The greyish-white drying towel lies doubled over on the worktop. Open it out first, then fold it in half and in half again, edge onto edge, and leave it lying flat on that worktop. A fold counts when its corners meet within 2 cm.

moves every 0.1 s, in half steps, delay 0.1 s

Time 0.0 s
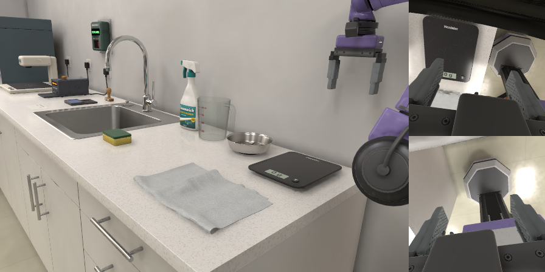C516 R654525368500600500566500424094e693494298 L592526445500600500566500425094e596475361

hold
L482500495
L457500490
L422500481e481492489
L392500475e493498491
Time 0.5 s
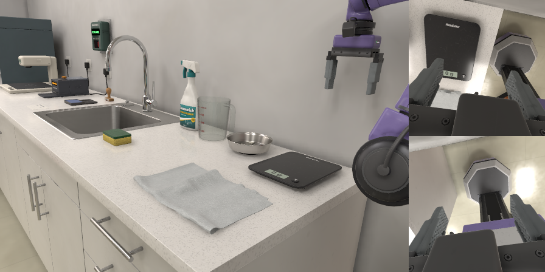C516 R654525368500600500565500424094e693494298 L589526445500600500566500425094e596475361

L373500470e512504502
L363500466e524510514
L361500466e528514528
L359498466e526516542
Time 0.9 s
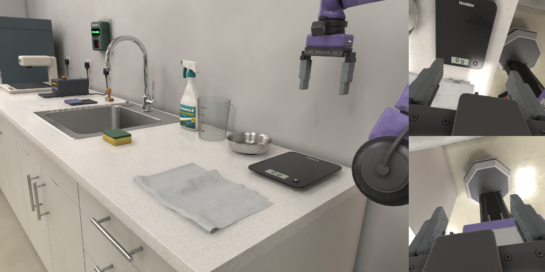C516 R654525368500600500566500424094e693494298 L570526441501600500566500425094e595475361

L358498464e520516557
L358498464e509514566
L358500462e485506561
L358504462e471502563
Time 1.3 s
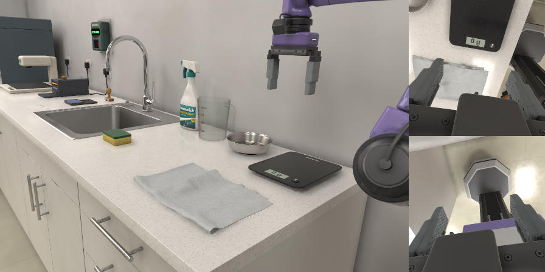C516 R654525368500600500565500424094e693494298 L548526436501600500566500425094e598477368

L358512462e457500561
L360522462e445498557
L362534462e434496549
L366544463e433502557
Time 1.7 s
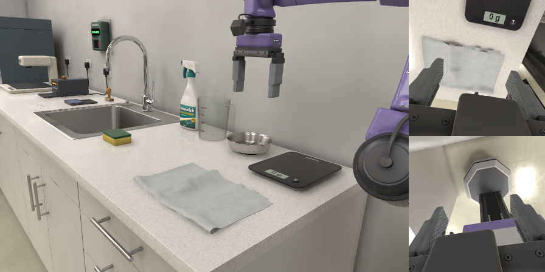C516 R654525368500600500566500424094e693494298 L526528430501600500566500425094e593477377

L368554463e433510561
L372560464e427512560
L383560467e429518559
L399554472e438522556
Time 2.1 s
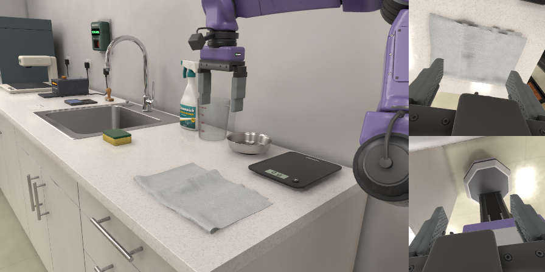C516 R654525368500600500566500424094e693494298 L506536425501600500566500424094e582477386

L424540477e455520544
L455524488
hold
hold
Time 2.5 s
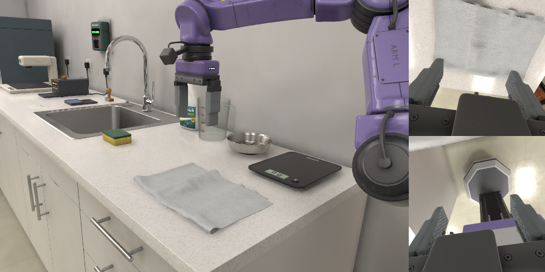C516 R654525369500600500565500424094e693494298 L495542422501600500566500424094e573480393

hold
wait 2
R500504500 L500506500
R500516500e500518500 L500516500e500518500
R500536498e500536500 L500534498e500536500
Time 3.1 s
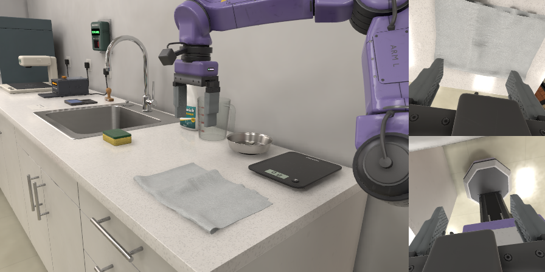C516 R654525369500600500566500424094e693494298 L494542422500600500566500425094e573480393

R500554498e502554500 L500554498e500552500
R500568500e506562501 L500568500e500560502
R500568500e504562501 L500568500e500560502
R500564500e502560500 L500564500e500560502
